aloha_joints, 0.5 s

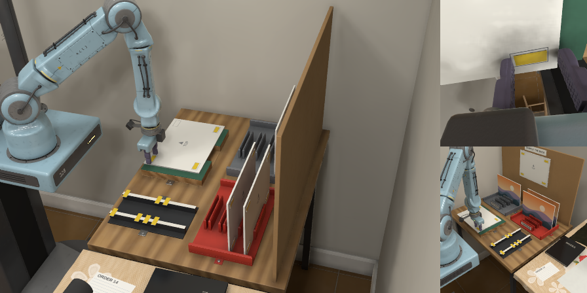R joints -36 51 0 129 18 -1 18, 367 221 50, 0 0 -100, 0 -100 0, 44. Torso joints 582. Base. Camera 1090 -1111 1181, -27 75 -60, 95 31 -4
[-0.626, 0.898, -0.001, 2.249, 0.305, -0.009, 0.322, 0.61, 0.582, 0.000, 0.000, 0.000]

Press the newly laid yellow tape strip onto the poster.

[-0.562, 0.908, 0.015, 2.283, 0.290, -0.061, 0.308, 0.61, 0.582, 0.000, 0.000, 0.000]
